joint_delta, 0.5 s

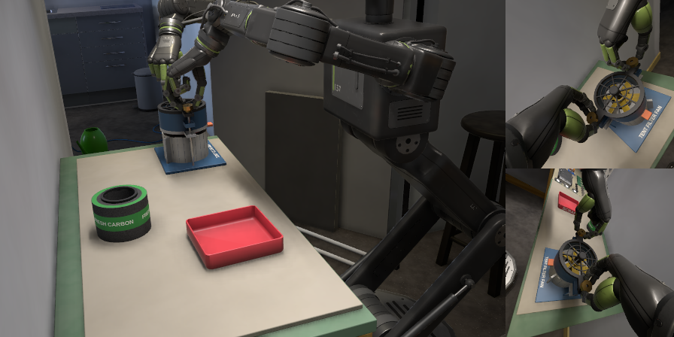R joints 111 61 -96 97 118 -68 -27, 479 -232 172, -1 0 -100, 46 89 -1, 19, tips 15 30 124, 24 64 125, 7 63 124, -10 41 57, -21 40 52. L joints 110 14 -91 98 76 -73 67, 474 -72 173, 0 -1 -100, -92 39 0, 18, tips 16 -31 124, 24 -64 125, 6 -65 125, -10 -40 58, -21 -41 52. Torso joints 334. Base. Camera 672 1104 486, -26 -89 -38, -95 30 -4

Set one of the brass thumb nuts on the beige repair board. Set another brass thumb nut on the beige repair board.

R422360573267645217002486t501513497i499492498m499494498r499502498l500501499 L540348468378534234929486t501488496i499507498m500508497r500498498l500499499 B500500500
